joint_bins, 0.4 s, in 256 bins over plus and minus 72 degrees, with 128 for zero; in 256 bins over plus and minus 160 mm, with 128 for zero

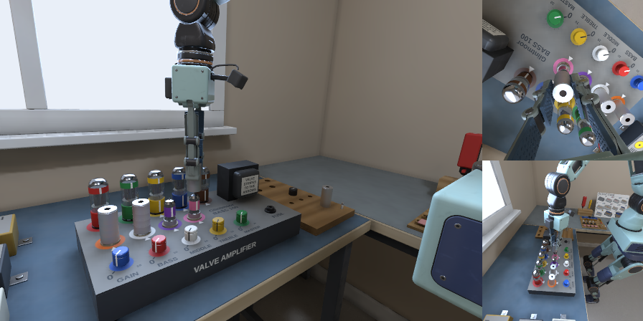R joints 3 33 29 107 -21 45 -14, 474 165 164, 0 1 -100, -78 62 1, 27. Torso joints 388. Base. Camera 51 382 297, 76 -60 -24, -61 -79 5

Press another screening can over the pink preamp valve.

126 132 124 131 126 118 133 26 128 128 128 128
